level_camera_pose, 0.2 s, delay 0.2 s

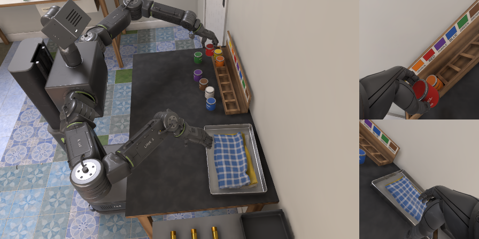R 24 846 542, 6 100 0, 100 -5 8, 72, tips 13 -3 104, 17 82 105, 3 82 105, -11 82 102, -23 82 89. L 119 876 1178, 9 100 0, -100 9 -3, 39, tips 12 -13 105, 18 -66 106, 3 -63 106, -10 -57 102, -23 -59 92. Base. Camera 998, -4 79 62, 100 5 0
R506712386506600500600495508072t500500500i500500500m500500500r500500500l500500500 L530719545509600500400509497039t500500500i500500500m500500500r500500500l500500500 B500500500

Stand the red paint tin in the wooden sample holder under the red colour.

R506712386506600500600494508073t500499500i500501500 L543722528509600499401509505024t501485497i499510499m500505499
